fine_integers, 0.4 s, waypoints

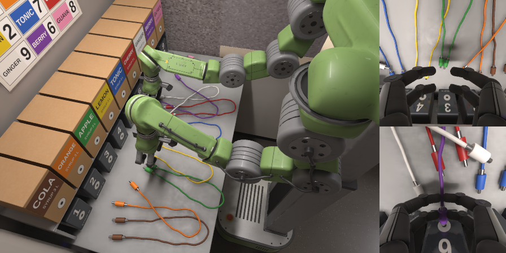R 608 -123 900, 14 0 -99, 1 100 0, 0, tips 18 -9 130, 18 7 130, -18 14 130, -18 -14 130. L 480 180 997, 10 0 -99, 0 100 0, 24, tips 18 20 131, 18 -20 131, -18 -20 131, -18 20 131. Base. Camera 221 503 1721, 19 -53 -83, -96 -27 -4
60832,-12336,90049,75,30007,-36,48,1849,-911,13002,1842,738,13040,-1842,1408,13008,-1842,-1395,13017,48034,17993,99742,56,30381,-72,2423,1842,2033,13079,1842,-1990,13081,-1842,-1988,13081,-1842,2002,13080,0,0,0

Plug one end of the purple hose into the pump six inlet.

61875,-12222,90180,-47,30156,-52,0,1847,-67,12442,1842,-764,12043,-1842,-87,12135,-1842,113,12116,47985,17967,99768,184,30403,-62,2485,1842,2153,13118,1842,-1891,13033,-1842,-1890,13032,-1842,1898,13024,-51,-23,-3
